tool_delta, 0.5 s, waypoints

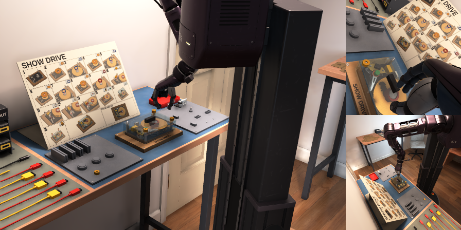R 4 630 1454, 1 100 0, -98 1 18, 23, tips 13 22 105, 20 57 105, 5 57 105, -8 33 55, -18 33 50. Base. Camera 754, 2 41 91, 100 -6 0

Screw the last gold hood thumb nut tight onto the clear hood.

R500500500t500500500i500501500m500499501r500500500l500500500 B499500642
